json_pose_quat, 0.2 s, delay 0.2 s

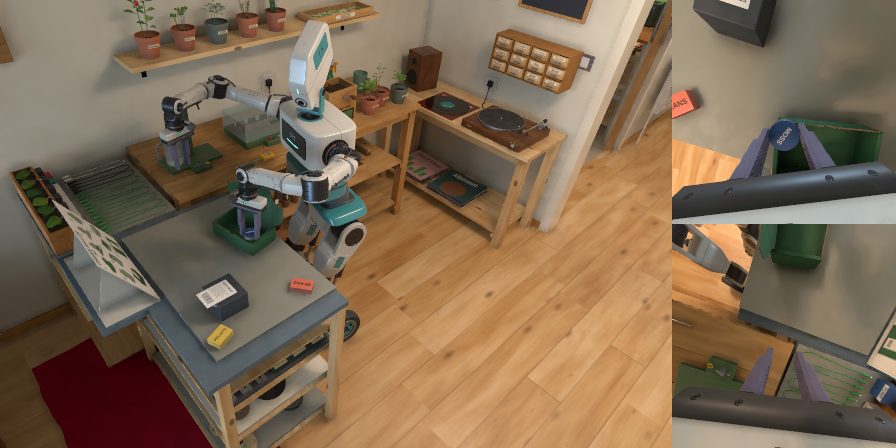R 533 -243 225, 0 0 -100, 93 38 0, 40. L 422 171 116, 6 6 -100, 59 -81 -1, 52. Base. Camera 906 1493 1307, -43 -65 -63, -85 52 5
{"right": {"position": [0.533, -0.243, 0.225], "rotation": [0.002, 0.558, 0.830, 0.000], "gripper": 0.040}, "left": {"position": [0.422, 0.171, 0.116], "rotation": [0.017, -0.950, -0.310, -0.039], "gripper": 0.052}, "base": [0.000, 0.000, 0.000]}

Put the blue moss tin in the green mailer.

{"right": {"rotation": [0.001, 0.558, 0.830, 0.000]}, "left": {"position": [0.432, 0.083, 0.113], "rotation": [0.009, -0.978, -0.205, -0.044], "gripper": 0.042}}
